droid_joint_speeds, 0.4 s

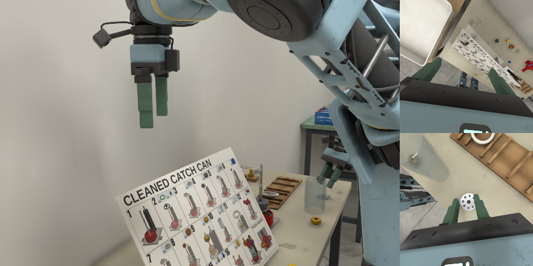R joints 99 113 -125 127 -85 40 -51, 229 -415 57, 32 43 -85, 80 -60 0, 34. L joints -20 129 43 98 -55 93 -124, 401 356 411, 0 0 -100, 40 -92 0, 110. Torso joints 516. Base. Camera 21 866 515, 48 -85 -21, -87 -49 -2

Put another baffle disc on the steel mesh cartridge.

[-0.30, -0.28, -0.05, -0.15, 0.04, -0.36, -0.04, 0.69, -0.03, 0.00, -0.01, 0.00, 0.00, -0.01, -0.01, 0.00, 0.005, 0.000, 0.000, 0.000]
